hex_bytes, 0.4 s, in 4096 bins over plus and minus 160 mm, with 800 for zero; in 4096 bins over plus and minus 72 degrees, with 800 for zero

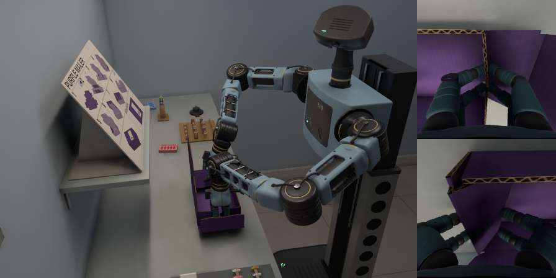R -32 826 1140, -35 93 -9, 14 -4 -99, 38, tips 19 -26 110, 19 28 112, -19 26 110, -19 -27 111. L 8 831 929, -4 100 0, 13 0 -99, 0, tips 19 8 131, 19 -6 126, -19 -7 127, -19 7 127. Base. Camera 1620, -2 49 87, 100 4 0

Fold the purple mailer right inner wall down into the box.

80A7C084381B7557F8A908007E58158008008008007C97FF8008307FF8047FF8017FF7AB800FFF800800800800800800800800800800800800800800800
